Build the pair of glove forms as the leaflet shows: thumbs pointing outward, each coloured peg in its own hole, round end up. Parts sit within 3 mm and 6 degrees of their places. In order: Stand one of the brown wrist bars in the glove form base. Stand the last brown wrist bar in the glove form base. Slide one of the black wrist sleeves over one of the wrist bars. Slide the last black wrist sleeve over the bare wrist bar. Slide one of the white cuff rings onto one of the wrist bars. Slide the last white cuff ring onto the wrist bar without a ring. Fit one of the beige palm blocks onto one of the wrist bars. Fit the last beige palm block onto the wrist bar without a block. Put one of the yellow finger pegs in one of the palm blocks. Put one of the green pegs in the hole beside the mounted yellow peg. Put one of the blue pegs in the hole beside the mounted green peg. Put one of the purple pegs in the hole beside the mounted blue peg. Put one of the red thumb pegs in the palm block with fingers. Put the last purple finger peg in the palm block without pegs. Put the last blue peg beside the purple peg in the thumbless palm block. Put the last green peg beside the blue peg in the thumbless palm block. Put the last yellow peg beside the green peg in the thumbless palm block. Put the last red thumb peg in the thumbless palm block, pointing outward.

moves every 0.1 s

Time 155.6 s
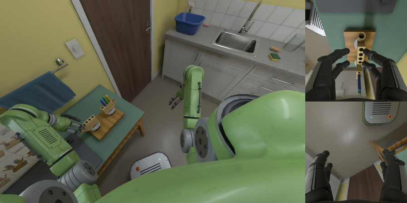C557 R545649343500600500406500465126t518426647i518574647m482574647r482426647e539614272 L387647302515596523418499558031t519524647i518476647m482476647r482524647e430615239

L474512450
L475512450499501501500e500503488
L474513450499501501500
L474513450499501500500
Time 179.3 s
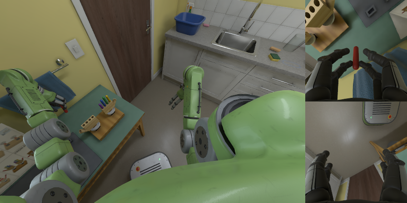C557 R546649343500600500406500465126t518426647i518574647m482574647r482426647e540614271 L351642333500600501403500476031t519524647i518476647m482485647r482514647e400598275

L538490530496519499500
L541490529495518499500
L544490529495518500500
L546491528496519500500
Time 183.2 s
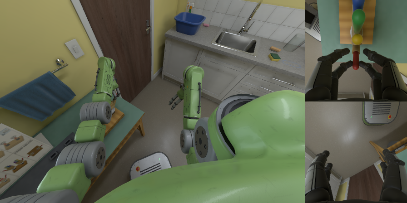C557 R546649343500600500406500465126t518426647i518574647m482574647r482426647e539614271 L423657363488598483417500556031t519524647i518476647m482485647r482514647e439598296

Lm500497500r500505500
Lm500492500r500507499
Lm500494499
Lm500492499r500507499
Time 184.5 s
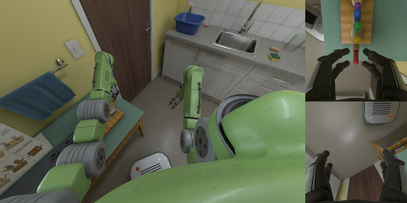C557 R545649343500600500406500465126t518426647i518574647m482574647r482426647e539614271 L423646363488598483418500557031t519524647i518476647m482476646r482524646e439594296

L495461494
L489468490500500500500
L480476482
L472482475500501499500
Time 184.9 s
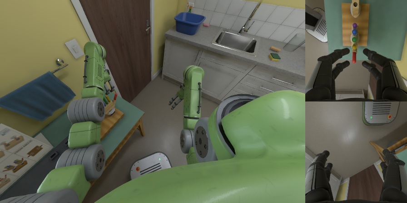C557 R545649343500600500406500465126t518426647i518574647m482574647r482426647e539614271 L417634357488598484418499557031t519524647i518476647m482476646r482524646e436586293

L464488467501501499500
L460493462502500499500
L458498459501500498500
L459501459501500498500
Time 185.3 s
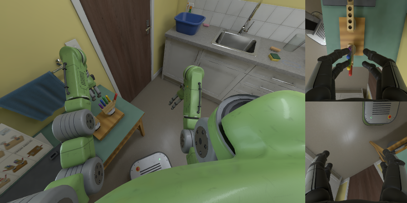C557 R546649343500600500406500465126t518426647i518574647m482574647r482426647e539614271 L401631343491599488418499557031t519524647i518476647m482476646r482524646e430587280

L460504458501500498500
L461505457501501498500
L462506456502501499500
L464507456502500499500
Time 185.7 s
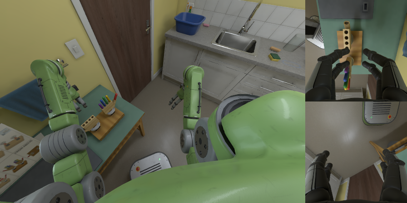C557 R546649343500600500406500465126t518426647i518574647m482574647r482426647e539614271 L384633325493599492419499558031t519524647i518476647m482476646r482524646e425591266

L466509455502500498500e491515474
L466510454502500498500e491517475
L467511453502501498500
L469510453502501498500
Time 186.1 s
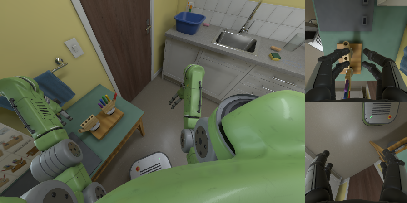C557 R546647343500600500406500465126t518426647i518574647m482574647r482426647e539613272 L370636306496600496419499559031t519524647i518476647m482476646r482524646e421596255

L471511453502500498500
L473511452502500498500
L474511451502501498500
L475512451503501498500
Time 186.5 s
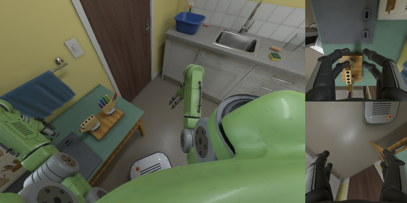C557 R545647343500600500406500465126t518426647i518574647m482574647r482426647e539613272 L358641286500600500420500559031t519524647i518476647m482476646r482524646e419600245

L476513451503500498500
L477513450502500498500
L479512449502500498500
L481513449503501498500
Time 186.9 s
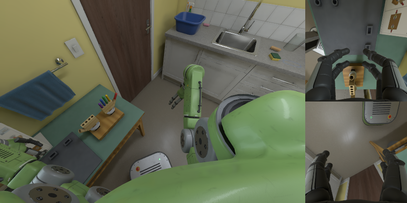C557 R545647343500600500406500465126t518426647i518574647m482574647r482426647e539613272 L349646267503600504420500560031t519524647i518476647m482476646r482524646e417603237

L482513448503501498500
L483512447502500498500
L485513447502500499500
L486513447502500499500
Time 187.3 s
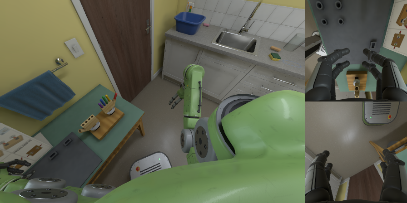C557 R546647343500600500406500465126t518426647i518574647m482574647r482426647e540613272 L341653242507599509420500560031t519524647i518476647m482476646r482524646e413604230

L487513447502501498500
L489512446502501498500
L490512446502500499500
L491513446502500499500
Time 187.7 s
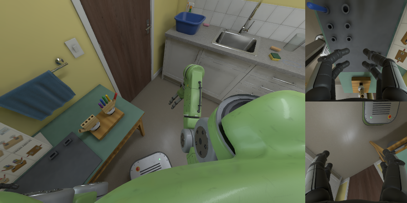C557 R546647343500600500406500465126t518426647i518574647m482574647r482426647e540613272 L336659220510599513421500561031t519524647i518476647m482476646r482524646e407604222

L493513446502500499500
L495513446502500499500
L496513446502501499500
L497513445502501499500
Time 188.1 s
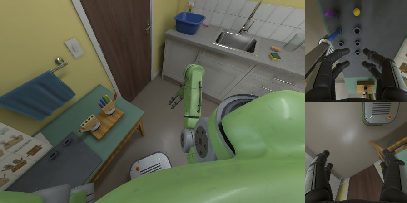C557 R546647343500600500406500465126t518426647i518574647m482574647r482426647e540613272 L334665197513598517421500562031t519524647i518476647m482476646r482524646e399603211

L498513445501500499500
L499513446501500499500
L500513449501500499500
L501513453
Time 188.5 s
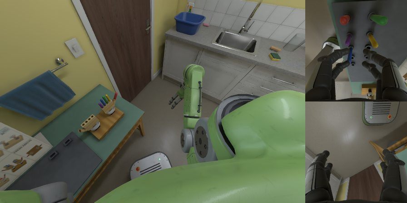C557 R546647344500600500406500465126t518426647i518574647m482574647r482426647e540613272 L333671174516597520421500562031t519524647i518476647m482476646r482524646e392600198

L501512463500500500500
L501510476
L501505488
hold
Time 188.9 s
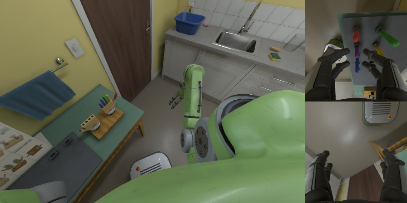C557 R546647344500600500406500465126t518426647i518574647m482574647r482426647e540613273 L333675166516596521421500562031t519524647i518476647m482476646r482524646e388599191

hold
Le501515501
hold
hold
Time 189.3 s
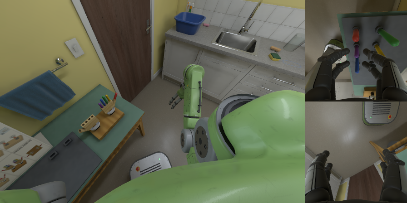C557 R546647344500600500406500465126t518426647i518574647m482574647r482426647e540613272 L333675165516597520421500562031t519524647i518476647m482476646r482524646e388600191

L500505500
L500511500
L500515501
L500517501
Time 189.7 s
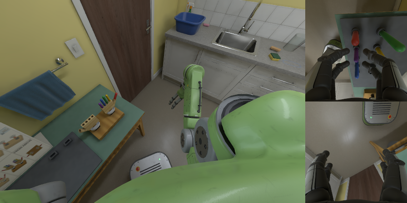C557 R546647344500600500406500465126t518426647i518574647m482574647r482426647e540613272 L333680166516597520421500562031t519524647i518476647m482476646r482524646e388601191

L500516501
L500513501500501501500
L501507501
hold
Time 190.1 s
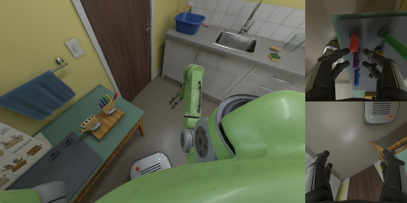C557 R546647344500600500406500465126t518426647i518574647m482574647r482426647e540613273 L333685166516597520422500562031t519524647i518476647m482476646r482524646e387603191

L501499500
hold
hold
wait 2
L502499501
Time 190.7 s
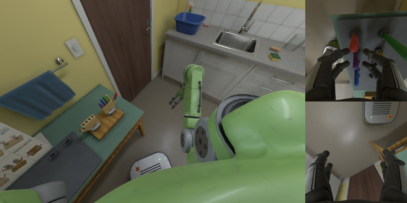C557 R546647344500600500406500465126t518426647i518574647m482574647r482426647e540613273 L333685166516597520422500562031t519524647i518476647m482476646r482524646e387603191

L502500502
hold
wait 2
Lm500507501r500494501
hold
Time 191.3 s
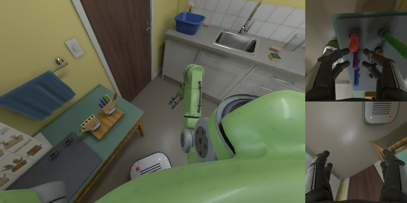C557 R546647344500600500406500465126t518426647i518574647m482574647r482426647e540613272 L333685166516597520422500562031t519524647i518476647m482476646r482524646e387604191

Lm500507501r500493501
Lm500509499r500491500
Lm500507499
Lr500495499
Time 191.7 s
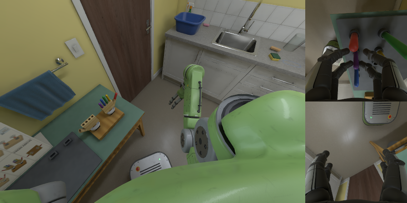C557 R546647344500600500406500465126t518426647i518574647m482574647r482426647e540613272 L333685166516597520422500562031t519524647i518476647m482485647r482515647e387604191

Lm500505499r500495498
Lm500507498r500493497
Lm500509498r500491497
Lm500511497r500489496
Lm500512496r500488496
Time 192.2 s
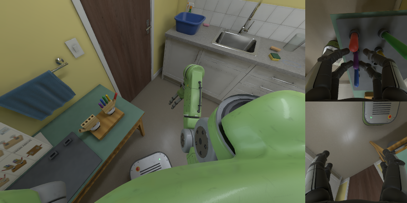C557 R546647344500600500406500465126t518426647i518574647m482574647r482426647e540613272 L333685166516597520422500562031t519524647i518476647m482487648r482513647e387604191

Lm500513494r500487495
L501497500
L501489500
L501480501
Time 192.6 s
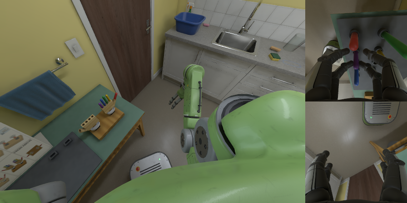C557 R546647344500600500406500465126t518426647i518574647m482574647r482426647e540613273 L333683166516597520422500562031t519524647i518476647m482487647r482513647e388603191

L501475505
L501474513
L499475527
L498477540500499499500
